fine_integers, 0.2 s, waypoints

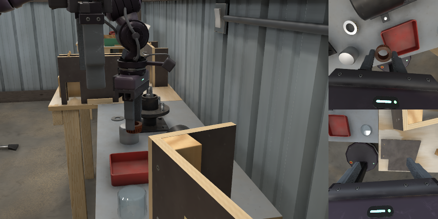R 390 -324 299, 0 0 -100, 14 -99 0, 110. L 468 -19 109, 0 0 -100, -41 -91 0, 40. Base. Camera 414 -759 382, 16 94 -31, 99 -17 1
39021,-32392,29944,-31329,-2193,61,11000,46795,-1945,10940,30714,-6586,-43,3997,0,0,0

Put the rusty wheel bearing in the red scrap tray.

39015,-32384,29961,-31327,-2194,61,11000,45860,-5528,9268,30780,-6321,-62,2757,9,2,3
